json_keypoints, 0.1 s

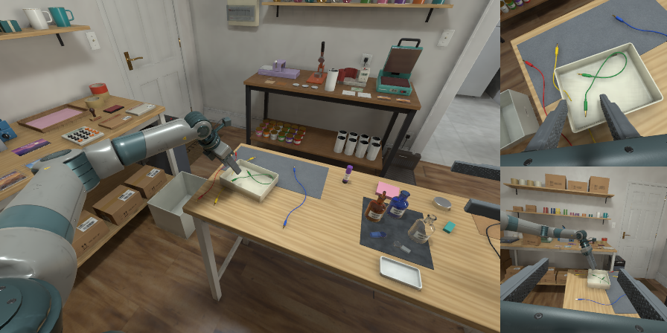R 586 -212 339, 8 99 -7, 99 -8 -7, 128. L 732 390 82, 44 -17 -88, -36 -93 0, 60. Camera 134 37 627, 72 33 -62, 42 -91 0
{"right": {"points": [576.9, -331.0, 347.9, 512.9, -205.4, 344.5, 660.0, -217.9, 334.4]}, "left": {"points": [679.4, 410.0, 187.8, 717.9, 352.1, 82.0, 746.7, 427.3, 82.0]}}

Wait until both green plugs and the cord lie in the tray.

{"right": {"points": [577.1, -331.0, 347.6, 513.1, -205.4, 344.2, 660.2, -217.9, 334.3]}, "left": {"points": [669.8, 410.7, 252.6, 702.0, 337.4, 146.7, 742.7, 443.4, 146.6]}}
